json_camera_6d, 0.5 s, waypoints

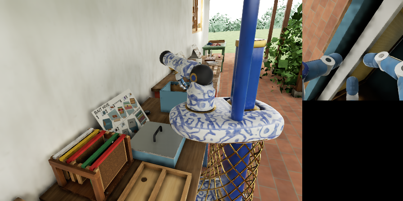R 312 -116 1439, 58 81 8, -71 46 53, 34, tips 0 -25 147, 21 13 147, -22 12 147. Base. Camera 649, -8 -92 -38
{"arm": {"position": [0.312, -0.116, 1.439], "rotation": [-0.391, 0.364, -0.846, -0.712, 0.463, 0.528], "gripper": 0.034, "thumb": [0.000, -0.025, 0.147], "index": [0.021, 0.013, 0.147], "middle": [-0.022, 0.012, 0.147]}, "base": [0.000, 0.000, 0.000]}

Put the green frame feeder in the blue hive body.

{"arm": {"position": [0.314, -0.113, 1.439], "rotation": [-0.393, 0.362, -0.845, -0.641, 0.551, 0.534], "gripper": 0.035, "thumb": [0.000, -0.025, 0.146], "index": [0.021, 0.013, 0.146], "middle": [-0.021, 0.013, 0.146]}, "base": [0.000, 0.000, 0.000]}
